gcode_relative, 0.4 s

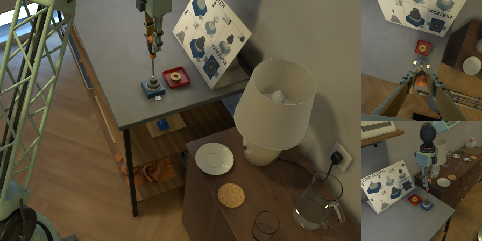R 652 564 262, -2 0 -100, 16 -99 0, 32. Camera 251 -539 1266, 27 56 -78, 92 -39 4

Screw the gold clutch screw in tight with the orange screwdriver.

G91 G1 X-0.6 Y-1.5 Z-10.0 A-0.1 B0.2 C-13.2 S0.0
